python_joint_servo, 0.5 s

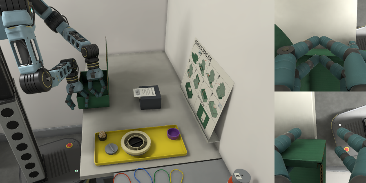R joints -2 28 -59 102 2 -91 -101, 233 -160 810, 4 -30 -95, -94 30 -13, 56, tips 19 -38 131, 19 34 130, -19 34 131, -19 -36 131. L joints 36 -11 -80 60 43 -59 49, 335 -203 882, -1 -39 -92, -95 30 -11, 0, tips 19 5 131, 19 -8 131, -19 -7 130, -19 5 129. Torso joints 880. Base. Camera 115 -1198 1615, 33 74 -59, 91 -41 -1
right.servo_j([-0.042, 0.486, -1.029, 1.785, 0.029, -1.586, -1.756])
right.gripper.move(0.056)
right.move_thumb(0.019, -0.038, 0.131)
right.move_index(0.019, 0.034, 0.130)
right.move_middle(-0.019, 0.034, 0.131)
right.move_ring(-0.019, -0.036, 0.131)
left.servo_j([0.632, -0.195, -1.392, 1.047, 0.759, -1.031, 0.859])
left.gripper.move(0.000)
left.move_thumb(0.019, 0.005, 0.131)
left.move_index(0.019, -0.008, 0.131)
left.move_middle(-0.019, -0.007, 0.130)
left.move_ring(-0.019, 0.005, 0.129)
torso.move(0.880)
base.move(0.000, 0.000, 0.000)

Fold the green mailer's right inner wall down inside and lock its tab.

right.servo_j([-0.058, 0.522, -1.013, 1.810, 0.058, -1.515, -1.765])
right.gripper.move(0.054)
right.move_thumb(0.019, -0.036, 0.131)
right.move_index(0.019, 0.034, 0.131)
right.move_middle(-0.019, 0.035, 0.131)
right.move_ring(-0.019, -0.035, 0.130)
left.servo_j([0.645, -0.207, -1.423, 0.994, 0.798, -0.986, 0.843])
left.move_thumb(0.019, 0.003, 0.130)
left.move_index(0.019, -0.004, 0.129)
left.move_middle(-0.019, -0.003, 0.129)
left.move_ring(-0.019, 0.004, 0.129)
torso.move(0.879)
